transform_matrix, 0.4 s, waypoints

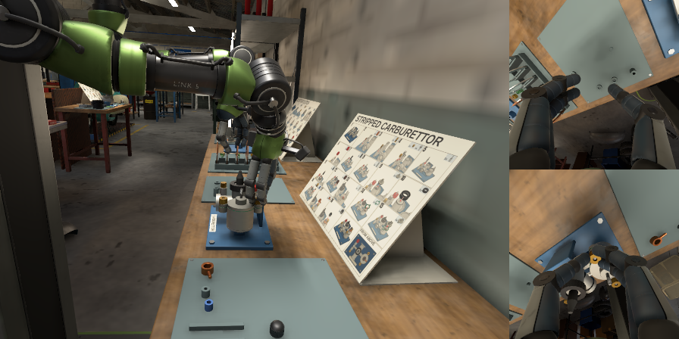R 452 -55 98, -11 0 -99, -45 -89 5, 6, tips 0 -14 144, 12 6 145, -12 12 147. L 397 238 145, 15 18 -97, -62 -75 -24, 40, tips 0 29 146, 12 -28 146, -12 -28 146. Base. Camera 388 -641 331, 8 96 -28, 100 -7 6
right matrix: 0.886 -0.452 -0.106 0.452 -0.455 -0.891 -0.003 -0.055 -0.093 0.051 -0.994 0.098; gripper: 0.006; thumb: 0.000 -0.014 0.144; index: 0.012 0.006 0.145; middle: -0.012 0.012 0.147
left matrix: 0.774 -0.616 0.148 0.397 -0.633 -0.752 0.183 0.238 -0.001 -0.235 -0.972 0.145; gripper: 0.040; thumb: 0.000 0.029 0.146; index: 0.012 -0.028 0.146; middle: -0.012 -0.028 0.146
base: 0.000 0.000 0.000

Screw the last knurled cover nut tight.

right matrix: 0.993 0.054 -0.103 0.449 0.054 -0.999 -0.002 -0.054 -0.103 -0.004 -0.995 0.099; gripper: 0.011; thumb: 0.000 -0.018 0.143; index: 0.012 0.008 0.145; middle: -0.012 0.014 0.147
left matrix: 0.774 -0.615 0.149 0.396 -0.633 -0.752 0.183 0.238 0.000 -0.236 -0.972 0.145; thumb: 0.000 0.030 0.146; index: 0.012 -0.027 0.146
